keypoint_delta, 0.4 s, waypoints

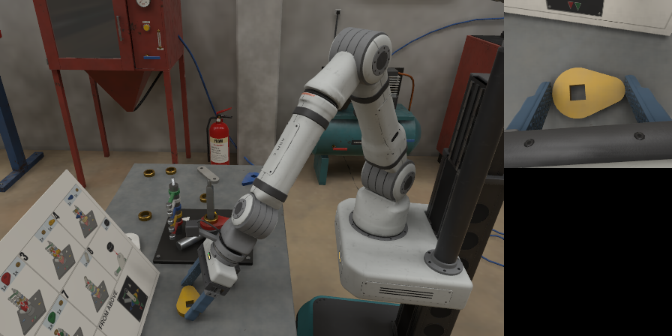R -118 597 548, -58 81 -14, -24 -1 97, 76. Camera 1434, 1 48 88, 100 -1 0

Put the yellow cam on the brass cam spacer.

R509365569487500517507500512
